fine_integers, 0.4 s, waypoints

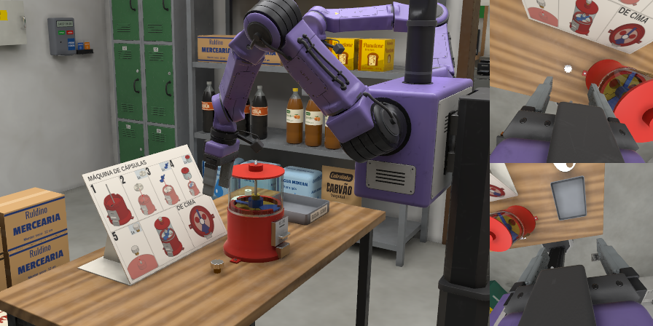R 463 -311 1183, 0 0 -100, 0 -100 0, 94. L 486 190 991, 18 1 -98, 10 -100 0, 70. Base. Camera -351 1366 1420, 52 -82 -25, -84 -54 0
46300,-31146,118287,-31410,1,14,9400,48586,18969,99142,-31192,-1550,-2772,7024,0,0,0

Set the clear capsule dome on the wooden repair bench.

46303,-31149,118289,-31414,-2,-1,9400,48291,11250,105393,-31244,2774,-4361,7024,-4,-2,-1
